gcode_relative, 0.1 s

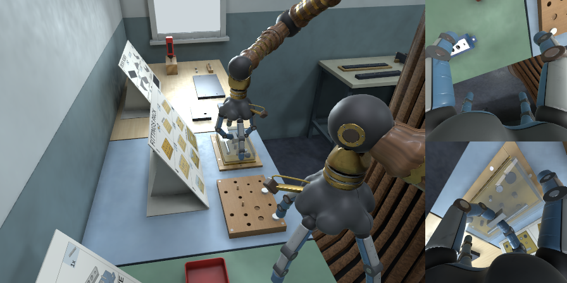R 446 -358 58, 4 -1 -100, 99 -15 4, 13, tips 0 -17 163, 116 0 177, 0 16 162, -116 0 177. L 491 238 183, 0 0 -100, 26 -97 0, 195, tips 0 110 179, 110 0 179, 0 -110 179, -110 0 179. Base. Camera 785 516 672, -23 -80 -56, -96 28 -2

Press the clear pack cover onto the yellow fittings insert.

T1 G91 G1 X0.0 Y0.1 Z4.6 A0.0 B0.0 C0.0 S26.8
T1 M100 (thumb) 0.0 -5.7 -0.3
T1 M100 (index) 12.0 0.0 -6.0
T1 M100 (middle) 0.0 7.6 -0.3
T1 M100 (ring) -13.0 0.0 -7.0
